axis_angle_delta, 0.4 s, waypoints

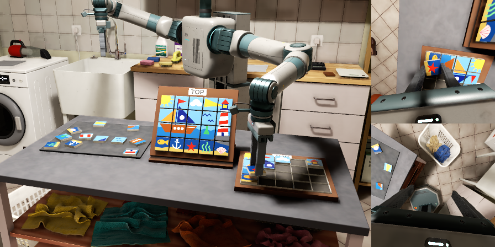R 508 -278 301, 0 0 -100, -36 -93 0, 128. L 388 819 70, 0 -1 -100, -44 -90 1, 51. Base. Camera 1128 1608 610, -48 -81 -35, -86 51 0

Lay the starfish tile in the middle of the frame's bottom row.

right position: 0.0 0.0 0.0
left position: -6.2 6.3 -1.0; rotation: 0.03 0.01 -1.00 14.5; gripper: 4.5
base: 0.0 0.0 0.0
